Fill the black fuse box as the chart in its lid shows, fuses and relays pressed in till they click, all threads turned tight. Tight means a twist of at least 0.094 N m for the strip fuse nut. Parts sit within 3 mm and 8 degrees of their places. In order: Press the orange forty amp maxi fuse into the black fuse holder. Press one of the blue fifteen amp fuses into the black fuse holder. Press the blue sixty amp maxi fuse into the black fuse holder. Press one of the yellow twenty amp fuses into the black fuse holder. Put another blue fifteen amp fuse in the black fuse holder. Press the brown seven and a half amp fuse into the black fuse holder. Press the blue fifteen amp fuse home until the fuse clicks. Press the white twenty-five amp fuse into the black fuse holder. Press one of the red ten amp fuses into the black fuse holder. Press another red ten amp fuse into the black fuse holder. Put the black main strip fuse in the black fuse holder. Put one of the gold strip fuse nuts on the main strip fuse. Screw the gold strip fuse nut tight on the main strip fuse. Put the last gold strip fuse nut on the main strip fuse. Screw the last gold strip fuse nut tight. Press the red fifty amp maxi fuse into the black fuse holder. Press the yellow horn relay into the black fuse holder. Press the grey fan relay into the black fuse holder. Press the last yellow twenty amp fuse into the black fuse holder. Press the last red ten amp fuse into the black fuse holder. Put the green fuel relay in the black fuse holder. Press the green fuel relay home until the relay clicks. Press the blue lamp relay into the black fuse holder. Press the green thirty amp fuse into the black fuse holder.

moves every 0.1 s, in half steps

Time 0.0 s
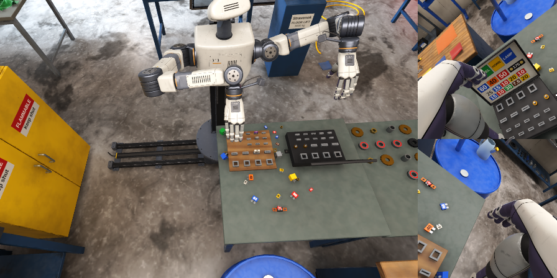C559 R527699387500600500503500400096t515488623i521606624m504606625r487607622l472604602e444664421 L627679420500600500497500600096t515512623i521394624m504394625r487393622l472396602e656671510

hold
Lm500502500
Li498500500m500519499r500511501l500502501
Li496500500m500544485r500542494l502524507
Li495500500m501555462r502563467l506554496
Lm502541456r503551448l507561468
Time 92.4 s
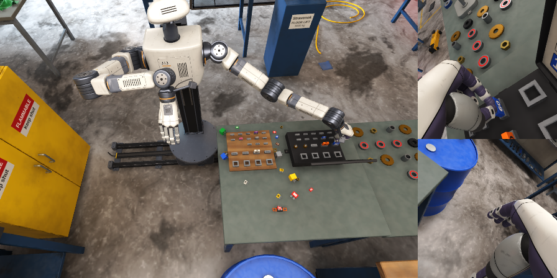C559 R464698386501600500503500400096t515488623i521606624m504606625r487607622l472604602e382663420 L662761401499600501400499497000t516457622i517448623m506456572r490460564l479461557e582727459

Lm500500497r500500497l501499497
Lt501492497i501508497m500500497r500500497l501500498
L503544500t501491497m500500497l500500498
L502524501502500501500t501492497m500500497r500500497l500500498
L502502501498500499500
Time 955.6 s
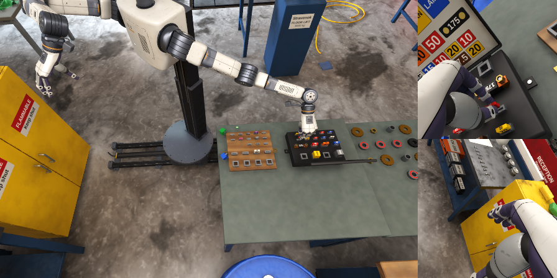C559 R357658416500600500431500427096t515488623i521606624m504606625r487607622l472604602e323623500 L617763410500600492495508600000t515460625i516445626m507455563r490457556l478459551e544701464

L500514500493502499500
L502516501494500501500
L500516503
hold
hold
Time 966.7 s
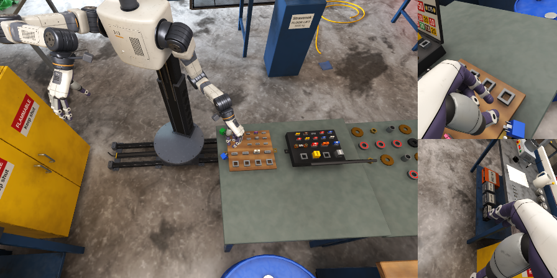C559 R381659390500600500466500406096t515488623i521606624m504606625r487607622l472604602e317623453 L526753399480591465413500549002t515466624i516441625m506456574r490460566l479461560e480737500

B511472578
L502500501 B509473575
B507474569
B505477563
B503479557
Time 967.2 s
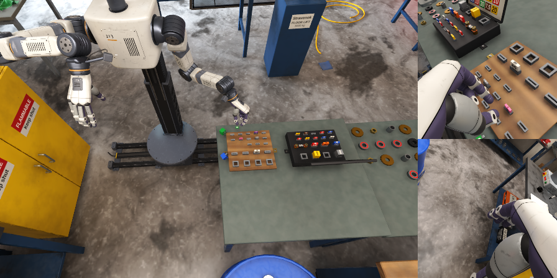C559 R399658384500600500490500400096t515488623i521606624m504606625r487607622l472604602e322623427 L537753428489591461404500526002t515466624i516441625m506456574r490460566l479461560e467737515

B501483547
B501487537
B501491525
B500495514
hold
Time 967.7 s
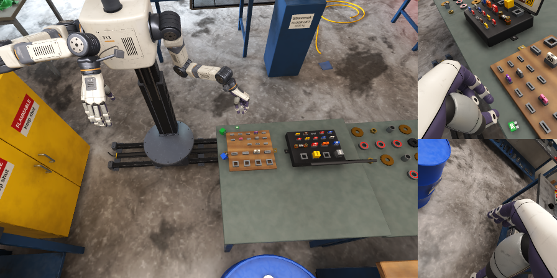C559 R411658384500600500505500400096t515488623i521606624m504606625r487607622l472604602e327623417 L541753448495591460401500512002t515466624i516441625m506456574r490460566l479461560e460737523

hold
hold
hold
hold
hold
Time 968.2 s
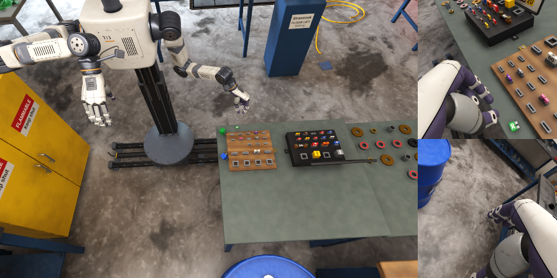C559 R411658384500600500505500400096t515488623i521606624m504606625r487607622l472604602e327623417 L541753448495591460401500512002t515466624i516441625m506456574r490460566l479461560e460737523

L495518506492500501500e493492528
L491538511482502503500e485480558
L487564515469504506500e488466586
L489580517462504505500e500456594
L494574516469502506500e505466566
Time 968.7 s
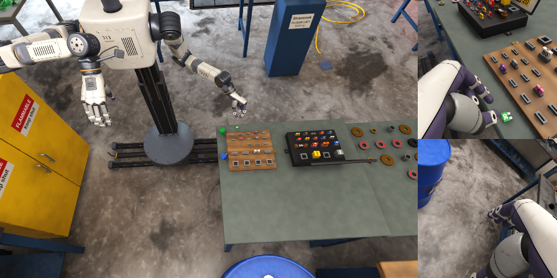C559 R411658384500600500505500400096t515488623i521606624m504606625r487607622l472604602e327623417 L538767450491580441401500515002t515466624i516441625m506456574r490460566l479461560e458731538

L499552507482500503500e503484528
L500530500e501496508
hold
hold
hold
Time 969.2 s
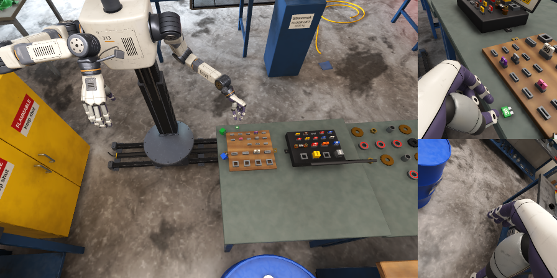C559 R411659384500600500505500400096t515488623i521606624m504606625r487607622l472604602e327623417 L538772450491577437401500515002t515466624i516441625m506456574r490460566l479461560e459729542

L497506487500498500500
L496516473
L494526466500496500500
L494530466
L495528478500498500500
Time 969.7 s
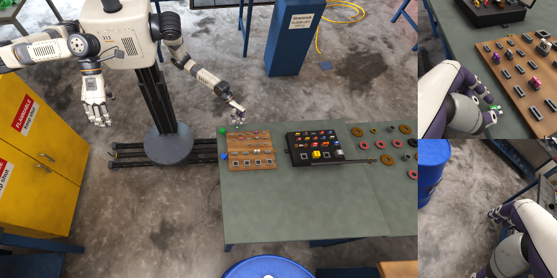C559 R411659383500600500505500400096t515488623i521606624m504606625r487607622l472604602e327623417 L537777443492577436401500512002t515466624i516441625m506456574r490460566l479461560e456733535

L498522493
L500512500
L502506501
hold
L500500500
